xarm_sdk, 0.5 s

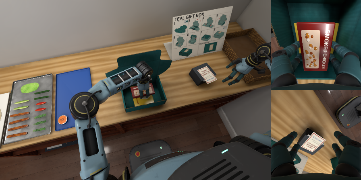R 431 -506 1021, 9 11 -99, -76 66 1, 90, tips 18 -53 131, 19 52 131, -19 53 131, -19 -53 131. L 491 -1 950, 0 0 -100, 100 -2 0, 69, tips 19 42 131, 19 -43 131, -19 -43 131, -19 42 132. Base. Camera 171 106 1681, 41 -8 -91, -24 -97 -2
right.set_servo_cartesian([430.6, -506.2, 1021.2, 179.6, 8.0, -131.0])
right.set_gripper_position(681)
right.move_thumb(18.5, -53.2, 131.0)
right.move_index(18.6, 52.5, 131.3)
right.move_middle(-18.6, 52.7, 131.3)
right.move_ring(-18.6, -53.0, 130.9)
left.set_servo_cartesian([491.0, -0.6, 949.8, -179.9, 0.0, 88.9])
left.set_gripper_position(524)
left.move_thumb(18.6, 42.2, 131.0)
left.move_index(18.6, -42.9, 131.2)
left.move_middle(-18.6, -43.0, 131.5)
left.move_ring(-18.6, 42.3, 131.6)
base.move(0.0, 0.0, 0.0)

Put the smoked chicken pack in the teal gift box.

right.set_servo_cartesian([430.7, -506.2, 1021.2, 179.6, 7.9, -131.0])
right.set_gripper_position(683)
right.move_thumb(18.5, -53.6, 130.9)
right.move_index(18.6, 52.8, 131.2)
right.move_middle(-18.6, 52.5, 131.1)
right.move_ring(-18.6, -53.1, 130.8)
left.set_servo_cartesian([490.3, -0.3, 896.8, -180.0, 0.0, 88.9])
left.set_gripper_position(410)
left.move_thumb(18.6, 32.1, 130.8)
left.move_index(18.6, -27.3, 130.0)
left.move_middle(-18.6, -28.1, 131.0)
left.move_ring(-18.6, 27.8, 131.0)
base.move(0.0, 0.1, 0.0)
